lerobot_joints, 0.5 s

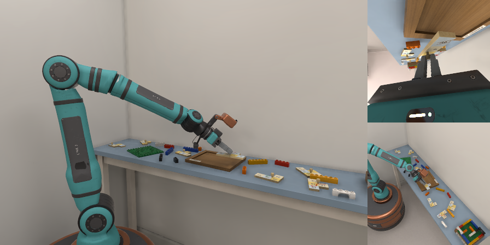R joints 49 -13 129 -48 20 58, 407 -480 84, 30 -72 -62, 92 39 0, 10. Camera -596 -708 373, 90 41 -15, 42 -91 0
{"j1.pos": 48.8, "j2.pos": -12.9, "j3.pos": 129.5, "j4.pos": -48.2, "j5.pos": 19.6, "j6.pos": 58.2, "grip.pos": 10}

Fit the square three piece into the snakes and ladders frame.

{"j1.pos": 41.5, "j2.pos": -16.8, "j3.pos": 135.4, "j4.pos": -58.6, "j5.pos": 25.0, "j6.pos": 74.5, "grip.pos": 0}
